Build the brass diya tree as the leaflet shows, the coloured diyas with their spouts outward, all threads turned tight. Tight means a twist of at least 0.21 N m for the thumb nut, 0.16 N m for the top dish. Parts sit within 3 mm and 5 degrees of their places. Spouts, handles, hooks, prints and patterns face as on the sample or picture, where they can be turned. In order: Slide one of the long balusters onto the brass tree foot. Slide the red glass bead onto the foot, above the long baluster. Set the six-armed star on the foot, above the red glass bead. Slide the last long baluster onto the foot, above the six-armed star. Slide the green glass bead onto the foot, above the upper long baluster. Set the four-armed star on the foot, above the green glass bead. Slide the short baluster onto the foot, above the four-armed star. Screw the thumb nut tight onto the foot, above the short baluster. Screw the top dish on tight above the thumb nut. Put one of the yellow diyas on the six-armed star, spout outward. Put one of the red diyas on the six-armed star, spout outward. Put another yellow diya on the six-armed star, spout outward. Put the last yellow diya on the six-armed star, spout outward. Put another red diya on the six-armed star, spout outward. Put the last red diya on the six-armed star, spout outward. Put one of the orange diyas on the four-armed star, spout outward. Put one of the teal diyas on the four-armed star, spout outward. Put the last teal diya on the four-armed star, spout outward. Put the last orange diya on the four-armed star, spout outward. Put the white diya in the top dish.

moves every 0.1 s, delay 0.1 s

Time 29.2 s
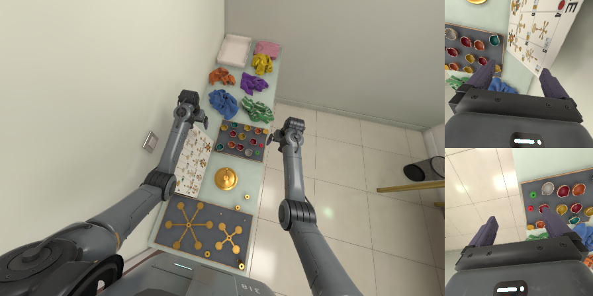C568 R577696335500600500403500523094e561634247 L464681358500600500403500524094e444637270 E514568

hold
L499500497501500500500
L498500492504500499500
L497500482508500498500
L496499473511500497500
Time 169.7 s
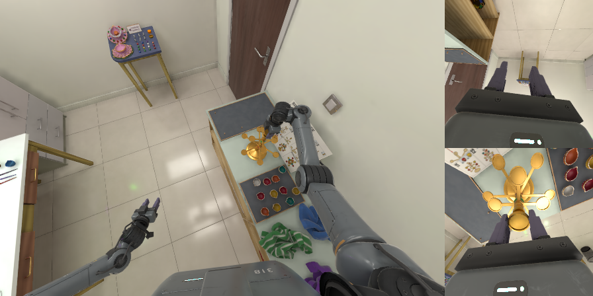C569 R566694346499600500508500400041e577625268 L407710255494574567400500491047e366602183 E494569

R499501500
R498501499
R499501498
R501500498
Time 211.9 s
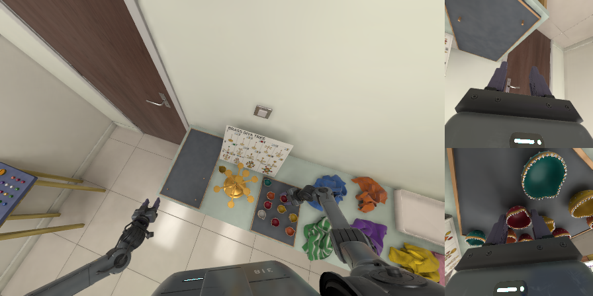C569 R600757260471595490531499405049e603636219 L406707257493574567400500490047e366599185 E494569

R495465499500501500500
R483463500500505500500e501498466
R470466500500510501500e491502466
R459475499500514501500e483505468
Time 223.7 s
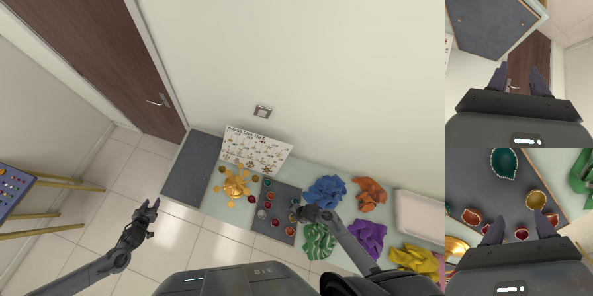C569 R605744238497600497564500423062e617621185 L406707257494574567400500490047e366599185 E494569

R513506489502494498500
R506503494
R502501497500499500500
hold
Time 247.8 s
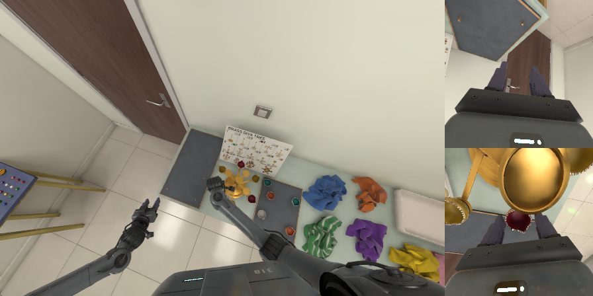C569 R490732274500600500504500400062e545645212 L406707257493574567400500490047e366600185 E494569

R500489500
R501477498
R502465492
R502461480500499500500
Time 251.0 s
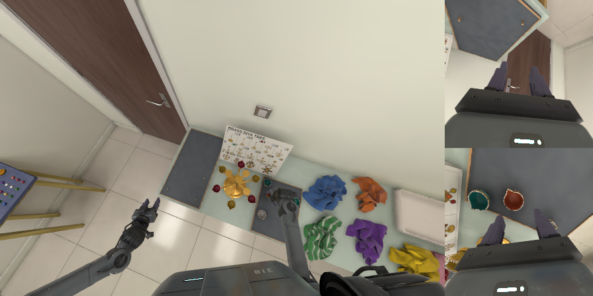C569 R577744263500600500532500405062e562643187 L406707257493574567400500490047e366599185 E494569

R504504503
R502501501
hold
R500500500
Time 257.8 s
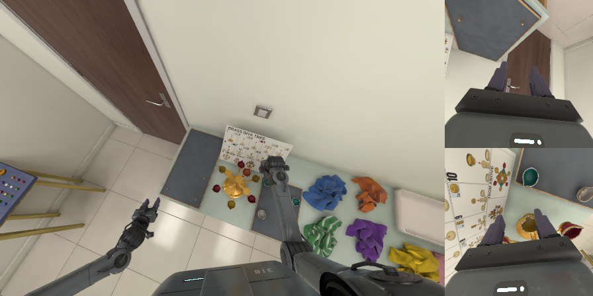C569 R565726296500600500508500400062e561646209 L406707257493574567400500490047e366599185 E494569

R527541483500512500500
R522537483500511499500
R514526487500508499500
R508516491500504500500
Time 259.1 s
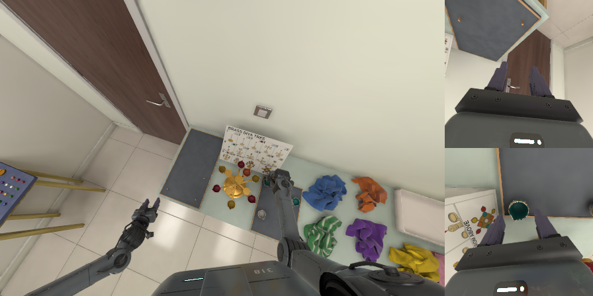C569 R577749287500600500488500401062e560647212 L406707257493574567400500490047e366600185 E494569

R501522501
R501519500
R500513499
R499507500
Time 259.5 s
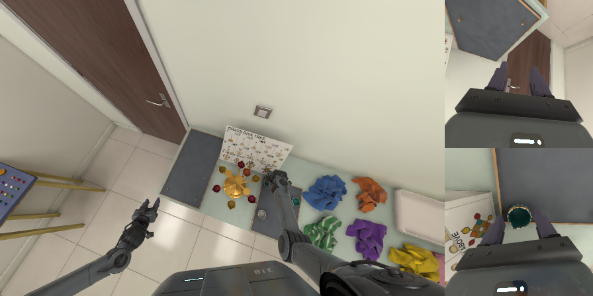C569 R577756287500600499488500401062e562646217 L406707257493574567400500490047e366600185 E494569

hold
R500500500
R500500500500500500460
R500500500500500500460
R500500500500500500460
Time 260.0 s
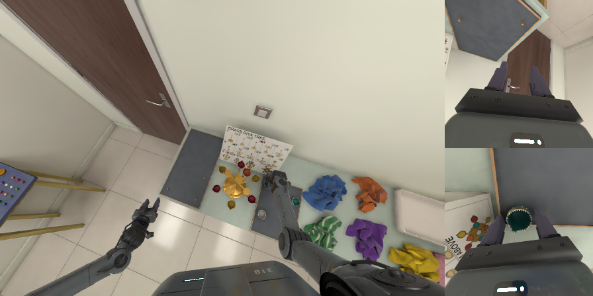C569 R577758287500600500488500401062e562646218 L406707257493574567400500490047e366600185 E494569

hold
hold
R500500500500500500460
R500500500500500500490
R500500500500500500490
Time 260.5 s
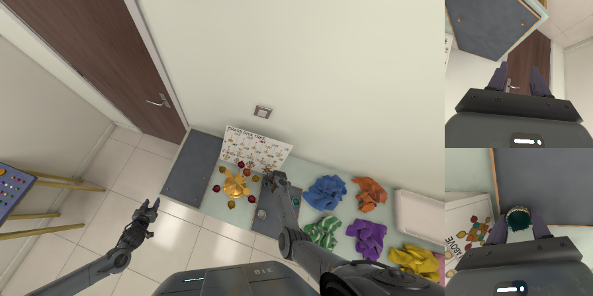C569 R577758287500600500488500401048e562646218 L406707257493574567400500490047e366600185 E494569

R500499500500500500490
hold
R500500500
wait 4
R500493500
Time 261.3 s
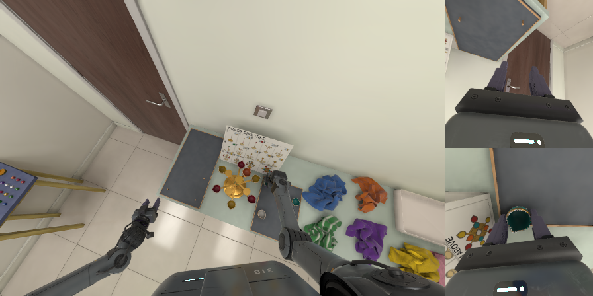C569 R577758287500600500488500401048e562646218 L406707257493574567400500490047e366600185 E494569

R500484501
R499472501e492500482
R498461504
R493458513
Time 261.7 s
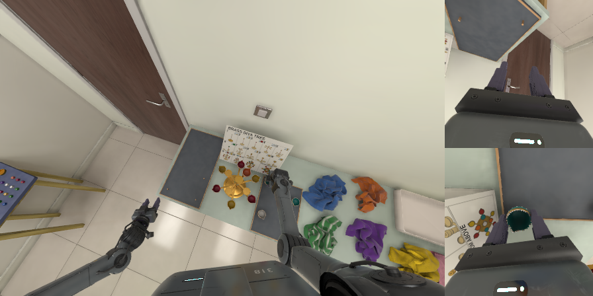C569 R577746288500600500488500401048e560647211 L406707257493574567400500490047e366600185 E494569

R487460525
R481465534500501500500
R477469537
R474471535
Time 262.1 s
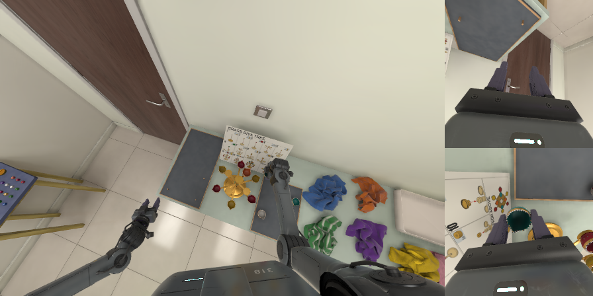C569 R570732299500600500487500401048e560647213 L406707257493574567400500490047e366599185 E494569

R471471532
R466470526500501500500
R462470521
R459471515500501500500
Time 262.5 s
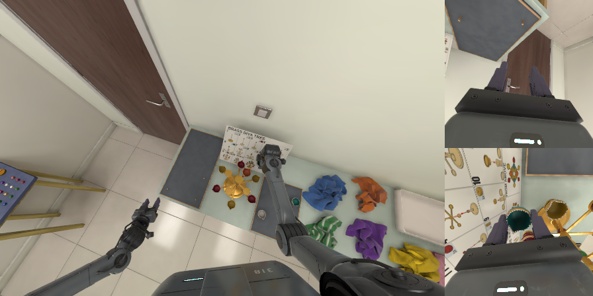C569 R554717313501600500486500401048e560646225 L406707257493574567400500490047e366600185 E494569

R457472510
R455474502500501501500
R454476495
R455480486
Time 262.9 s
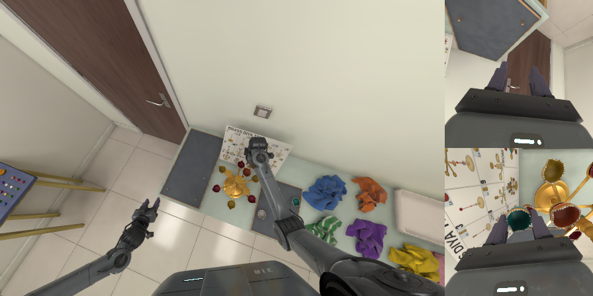C569 R536706315500600500484500401048e559645228 L406707257493574567400500490047e366600185 E494569

R456484479499501500500
R458489472
R462494467500501500500
R468502467
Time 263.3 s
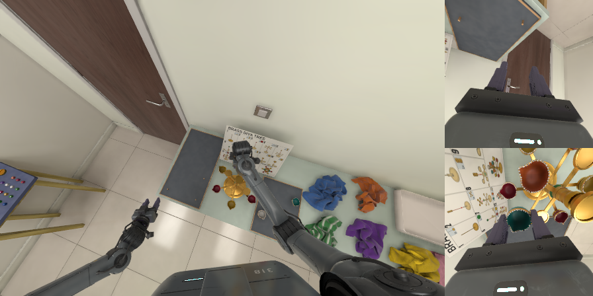C569 R517700305500600500483500401048e559645226 L406707257493574567400500490047e366600185 E494569

R474509471
R485514482
R495515493
R499509499
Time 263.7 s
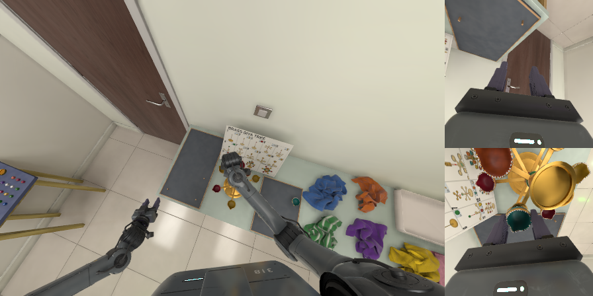C569 R508705294500600500483500401048e559646221 L406707257493574567400500490047e366599185 E494569

hold
hold
hold
hold
R500504501500501500500
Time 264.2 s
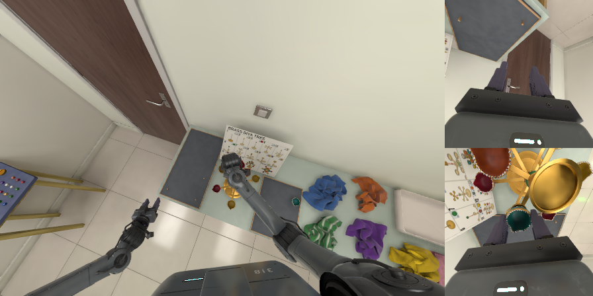C569 R508705294500600500483500401048e558646221 L406707257493574567400500490047e366599185 E494569

R500507501500501500514
R500505500
hold
hold
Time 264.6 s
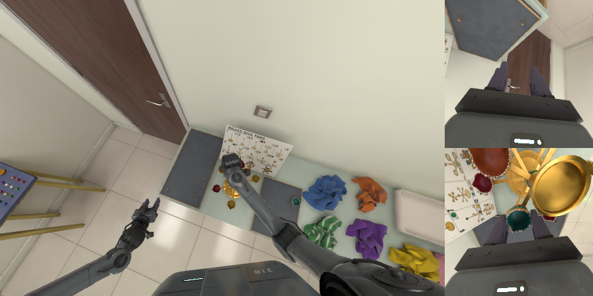C569 R508707295500600500482500402050e558646221 L406707257493574567400500490047e366599185 E494569

hold
hold
R500499500
R500493500
R501485501
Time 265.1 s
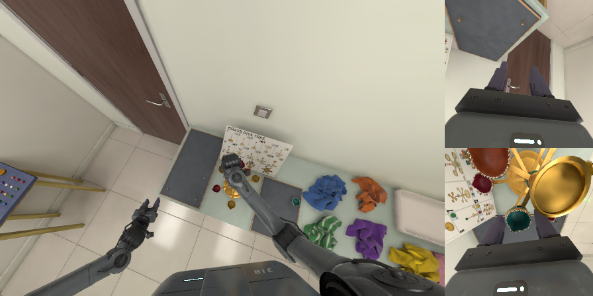C569 R508707294500600500482500402062e558646221 L406707257493574567400500490047e366599185 E494569

R504473504
R511466507500499500500e512499513
R524471515499497499500
R536480522499496498500
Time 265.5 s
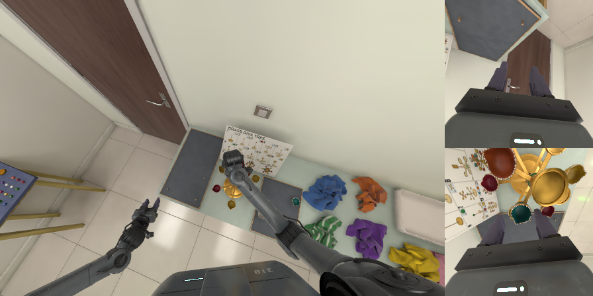C569 R510696296500600500483500402062e562646224 L406707257493574567400500490047e366599185 E494569

R545488522499496497500
R549495517500495496500
R550503508500494496500
R550511498500493496500
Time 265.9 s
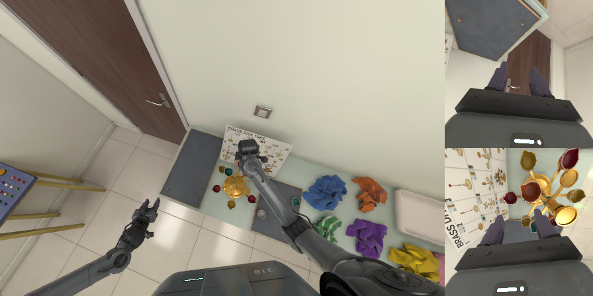C569 R532690306505600500491500400062e569645225 L406707257494574567400500490047e366599185 E494569

R548518489500493496500
R544522483500494496500
R540525478500494497500
R539526476500494497500
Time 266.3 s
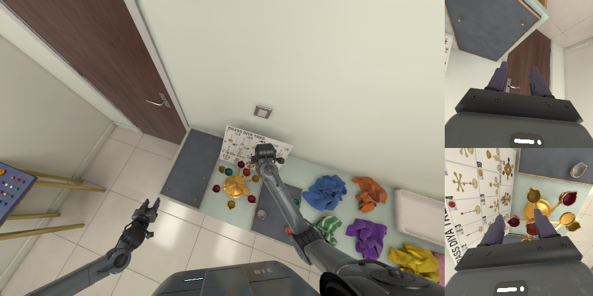C569 R552699300510599500501500400062e576646213 L406707257494574567400500490047e366599185 E494569

R538527475500494496500
R538526476501494496500
R538526476501494496500
R538527476500494497500
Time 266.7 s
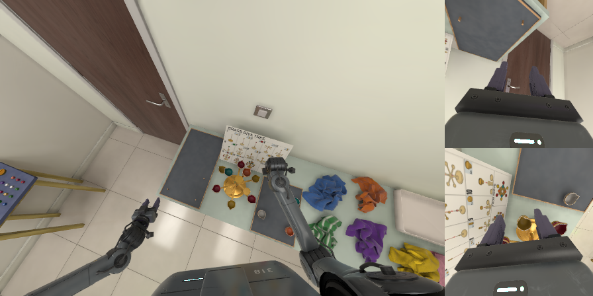C569 R568709290515599501509500400062e579645203 L406707257494574567400500490047e366599185 E494569

R538527476500494497500
R537526475501494496500e499495476
R538526475501494496500e498495479
R537527476501494497500
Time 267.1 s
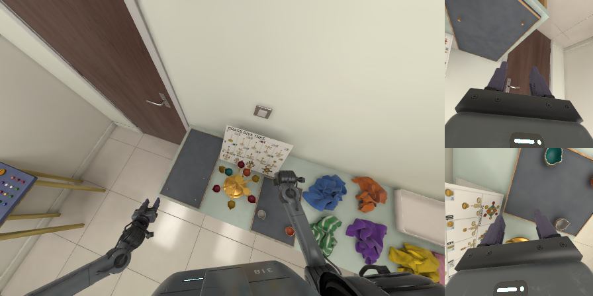C569 R587723278520598504520500402062e578642189 L406707257494574567400500490047e366600185 E494569

R538526477501494497500
R538526476501494496500
R538526476501494496500
R537526476501494497500
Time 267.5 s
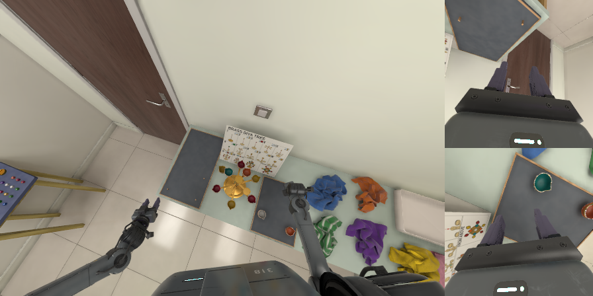C569 R601733269524597507528500404062e579640184 L406707257493574567400500490047e366599185 E494569

R535524478501494497500
R531521480501495497500e509496497
R523515486501496498500e505498499
R513509491
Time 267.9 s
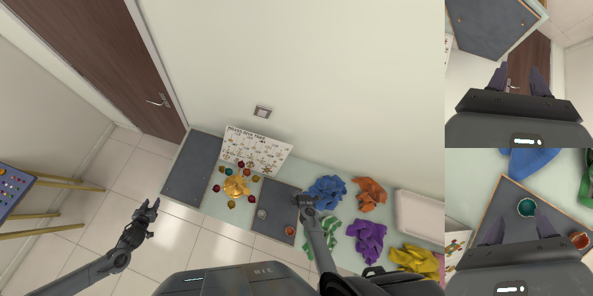C569 R618745258528595511536499407062e585638182 L406707257494574567400500490047e366599185 E494569

R506504496
R503502499
R501501500
hold
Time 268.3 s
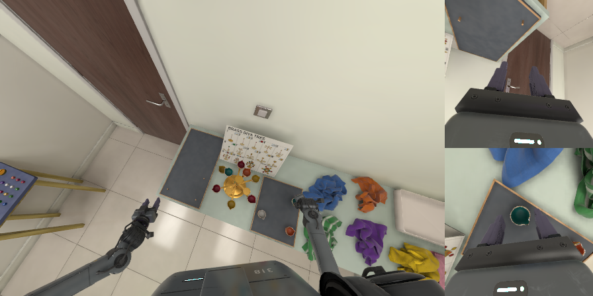C569 R621747256528595511537500407062e585638182 L406707257493574567400500490047e366600185 E494569

hold
R500505500
R500511500501499500500
R500518500
